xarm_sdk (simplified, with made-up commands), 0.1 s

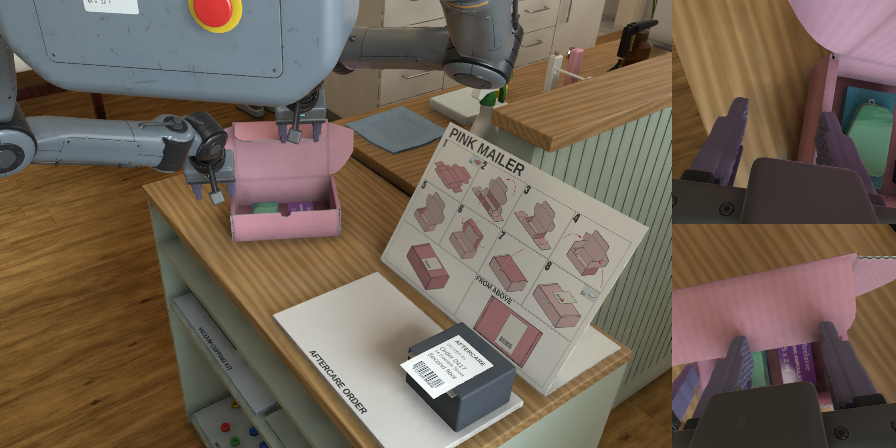R 554 20 196, 51 14 -85, 27 -96 0, 55. L 487 186 84, 49 13 -86, 27 -96 1, 56. Base. Camera -634 -249 801, 82 13 -56, 16 -99 1
right.set_servo_cartesian([554.2, 19.5, 196.2, -180.0, -31.8, 15.4])
right.set_gripper_position(501)
left.set_servo_cartesian([486.8, 186.2, 84.1, 179.6, -30.6, 15.8])
left.set_gripper_position(508)
base.move(0.0, 0.0, 0.0)

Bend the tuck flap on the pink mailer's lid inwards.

right.set_servo_cartesian([557.6, 21.1, 175.0, -180.2, -33.7, 15.5])
right.set_gripper_position(504)
left.set_servo_cartesian([484.9, 186.2, 81.3, 180.2, -30.3, 15.3])
left.set_gripper_position(509)
base.move(-0.1, 0.0, 0.0)
